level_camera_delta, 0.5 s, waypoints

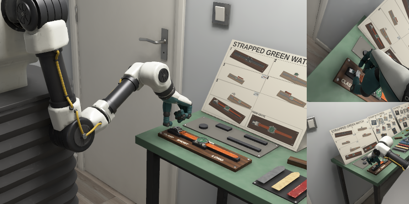R 84 591 1288, 5 99 -10, 70 4 71, 17, tips 17 24 106, 17 70 108, 7 44 74, -10 40 66, -21 39 59. Base. Camera 631, 1 37 93, 100 -2 0

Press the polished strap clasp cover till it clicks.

R495492474512501506501t500499500i500500500m500500500r500500500l500500500 B500500500
